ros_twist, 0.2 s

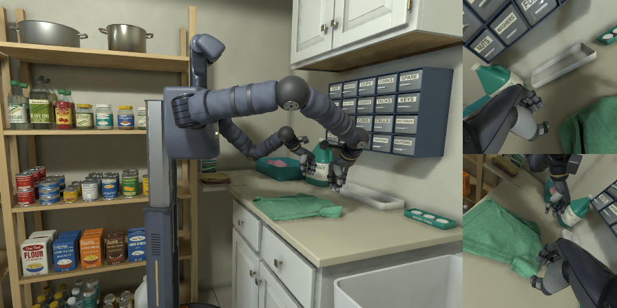R 589 -70 1031, 0 0 -100, -12 99 1, 29, tips 15 25 124, 21 69 125, 4 69 125, -13 69 122, -27 71 109. L 534 180 1033, 10 1 -99, -83 -56 -9, 28, tips 15 -25 124, 21 -68 125, 4 -69 125, -12 -69 121, -28 -71 109. Base. Camera 288 -1078 1286, -9 99 -13, 100 10 1

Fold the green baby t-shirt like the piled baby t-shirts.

right_twist: {linear: {x: 0.007, y: 0.011, z: -0.001}, angular: {x: 0.08, y: -0.04, z: -0.26}}
right_gripper: {position: 0.029}
right_thumb: {thumb_x: 0.000, thumb_y: 0.000, thumb_z: 0.000}
right_index: {index_x: 0.000, index_y: 0.000, index_z: 0.000}
right_middle: {middle_x: 0.000, middle_y: 0.000, middle_z: 0.000}
right_ring: {ring_x: 0.000, ring_y: 0.000, ring_z: 0.000}
right_little: {little_x: 0.000, little_y: 0.000, little_z: 0.000}
left_twist: {linear: {x: -0.004, y: 0.004, z: 0.000}, angular: {x: 0.00, y: 0.00, z: 0.00}}
left_gripper: {position: 0.028}
left_thumb: {thumb_x: 0.000, thumb_y: 0.000, thumb_z: 0.000}
left_index: {index_x: 0.000, index_y: 0.000, index_z: 0.000}
left_middle: {middle_x: 0.000, middle_y: 0.000, middle_z: 0.000}
left_ring: {ring_x: 0.000, ring_y: 0.000, ring_z: 0.000}
left_little: {little_x: 0.000, little_y: 0.000, little_z: 0.000}
cmd_vel: {linear: {x: 0.000, y: 0.000}, angular: {z: 0.00}}
